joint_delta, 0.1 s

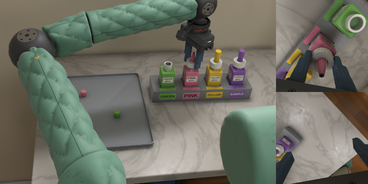R joints 118 46 -96 98 -69 101 -107, 760 -237 281, 0 0 -100, -34 -94 0, 110. L joints 100 38 -87 104 100 -97 -164, 752 106 134, 0 0 -100, 78 63 0, 39. Torso joints 504. Camera -261 214 829, 77 5 -64, 10 -99 4

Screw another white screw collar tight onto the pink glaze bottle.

L499499500499498499487494
